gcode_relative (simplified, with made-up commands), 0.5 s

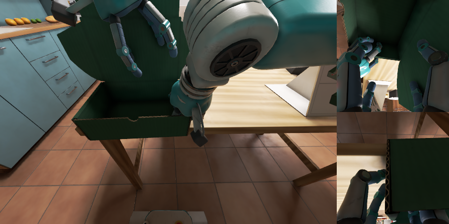R 389 -40 800, 43 6 -90, 60 73 34, 26, tips 0 -19 123, 18 0 124, 0 21 123, -19 0 124. L 424 43 939, 17 -34 -92, 46 86 -23, 103, tips 0 60 125, 54 0 127, 0 -57 126, -57 0 127. Base. Head 0 43. Camera 160 0 1012, 73 0 -68, 0 -100 0

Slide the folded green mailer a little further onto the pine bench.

T1 G91 G1 X0.0 Y0.0 Z0.0 A0.0 B0.0 C0.0 S13.1
T1 M100 (thumb) 0.0 1.5 -0.4
T1 M100 (index) -1.9 0.0 -0.3
T1 M100 (middle) 0.0 -7.5 0.2
T1 M100 (ring) 2.1 0.0 -0.3
T2 G91 G1 X-4.0 Y87.5 Z63.5 A0.0 B2.7 C16.2 S116.4
T2 M100 (thumb) 0.0 -0.2 -0.5
T2 M100 (index) -1.3 0.0 -0.3
T2 M100 (ring) 0.3 0.0 -2.2
